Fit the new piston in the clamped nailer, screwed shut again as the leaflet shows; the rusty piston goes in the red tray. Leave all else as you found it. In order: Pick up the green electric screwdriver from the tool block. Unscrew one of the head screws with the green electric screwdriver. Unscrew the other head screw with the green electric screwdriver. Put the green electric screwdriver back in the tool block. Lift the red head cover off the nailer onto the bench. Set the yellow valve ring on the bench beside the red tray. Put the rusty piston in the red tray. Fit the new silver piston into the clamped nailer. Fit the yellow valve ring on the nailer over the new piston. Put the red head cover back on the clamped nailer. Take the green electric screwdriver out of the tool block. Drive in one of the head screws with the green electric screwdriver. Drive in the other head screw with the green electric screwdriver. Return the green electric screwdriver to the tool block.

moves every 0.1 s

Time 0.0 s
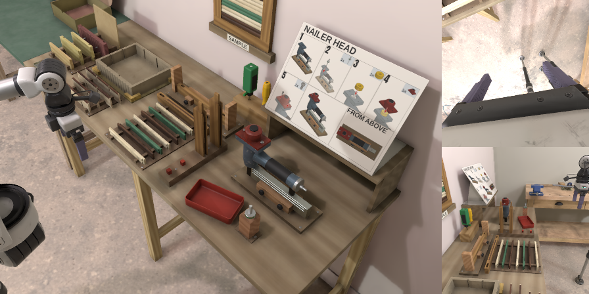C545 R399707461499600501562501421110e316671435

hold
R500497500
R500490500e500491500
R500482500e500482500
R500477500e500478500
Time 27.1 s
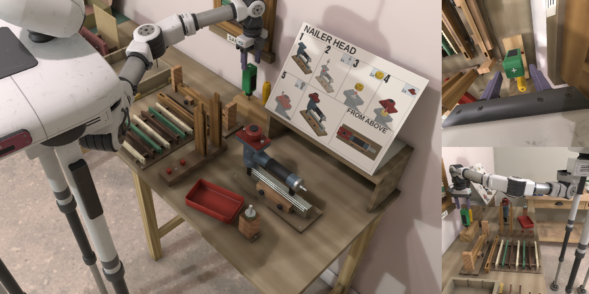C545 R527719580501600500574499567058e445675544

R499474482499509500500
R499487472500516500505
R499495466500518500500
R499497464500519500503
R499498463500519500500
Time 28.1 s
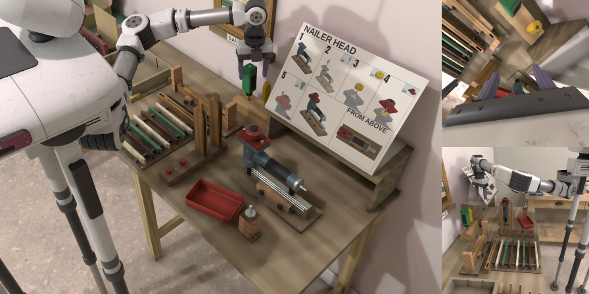C545 R526710547501600501599499514069e437668545

R503499480499519500500
R503499487500518500500
R502499493500518500500
R502500496500519500500
R502500498500519500500
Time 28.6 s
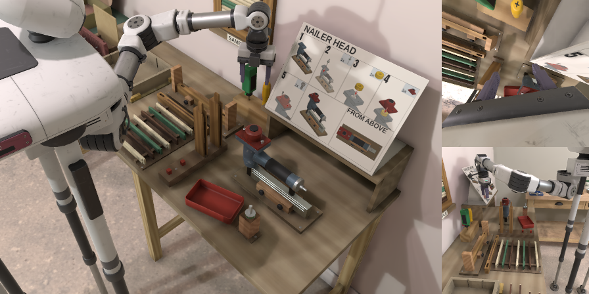C545 R527709539501600500597499475069e439669544

R503500498500519500500
R503500498500518500500
R503500499500518500500
R503500500500519500500e503497499
R503500501500519500500e501489497
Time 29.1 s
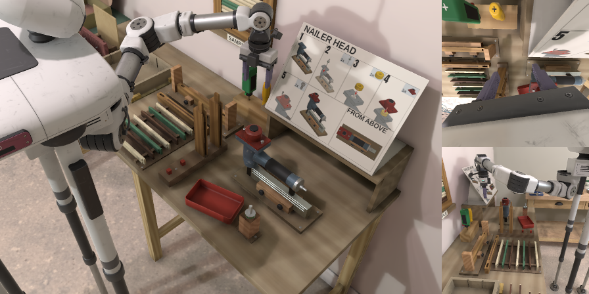C545 R529709538500600500582500443069e441669544

R502499501501517500500
R502500501500514500500
R502500501500508500500
R501500501500503500500
hold
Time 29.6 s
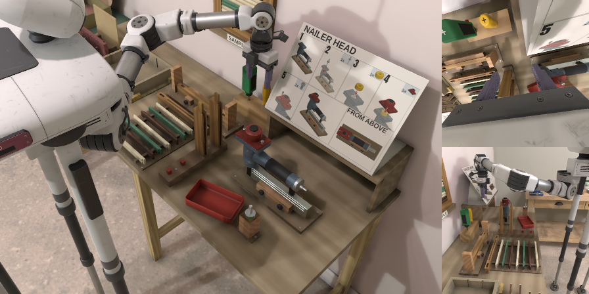C545 R530709539500600500568500427069e442668544

hold
B499499500
B495495500
B487488500
B478479500
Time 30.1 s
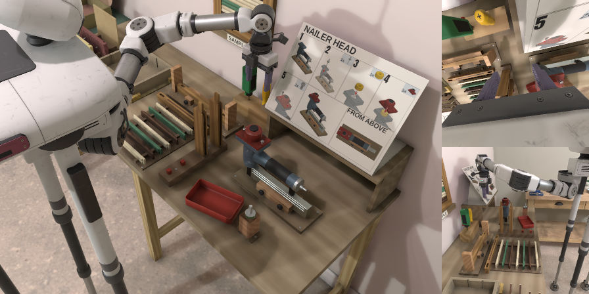C545 R529709534500600500568500427069e441668540

B470471499
B466466499
B464464499
B464465500
B466468500
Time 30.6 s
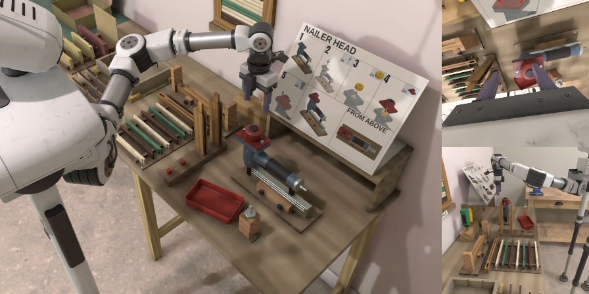C545 R526709507500600500568500427069e439668515

B472473500
B479480499
B488488500
hold
hold
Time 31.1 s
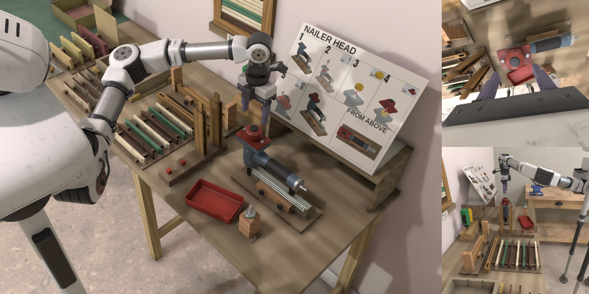C545 R525709496500600500568500427069e437668501

hold
hold
hold
hold
hold
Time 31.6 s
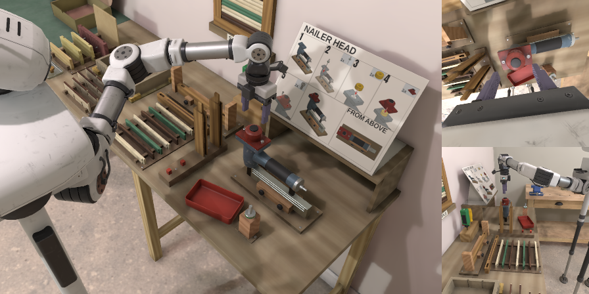C545 R525709497500600500568500427069e437668502

R500507500
R500514500
R500521500
R500526500
R500527500
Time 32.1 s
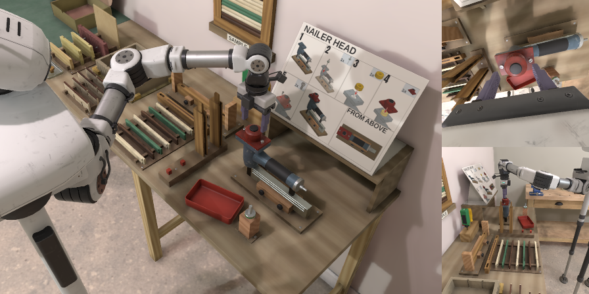C545 R525719497500600500568500427069e436672503

R500524500
R500520500
R499515499
R500508499
R500502500
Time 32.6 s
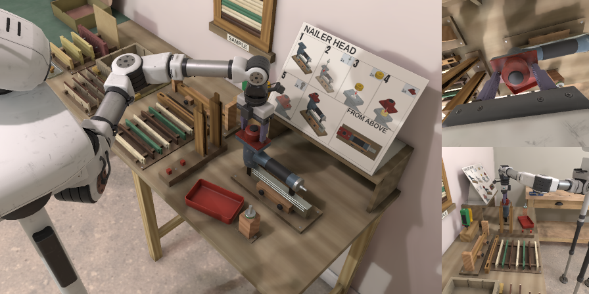C545 R525727496500600500568500427069e436676504

hold
R500500500500500500460
R500500500500500500460
R500500500500500500460
hold
R500500500500500500460
R500500500500500500490
R500500500500500500490
R500500500500500500490
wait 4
R500493500
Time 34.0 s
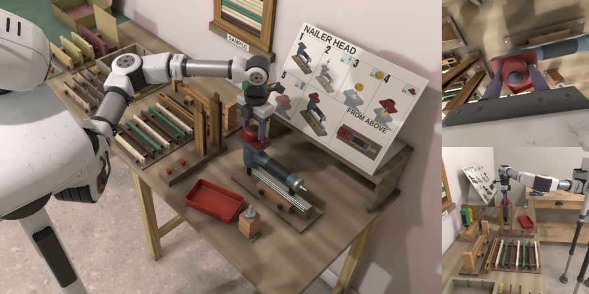C545 R525727496500600500568500427053e436677504

R500485500
R501473498
R503465493
R508473476
R514487459
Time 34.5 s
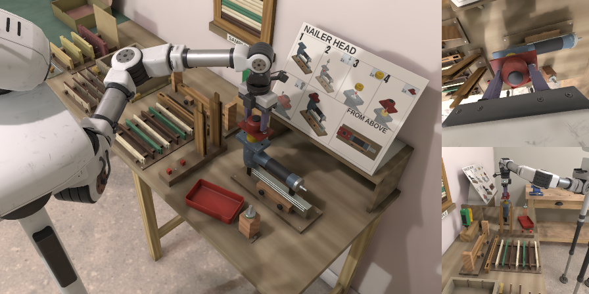C545 R526715492500600500568500427053e438670502

R517496450
R518499449
R517499449
R517499449
R517499449
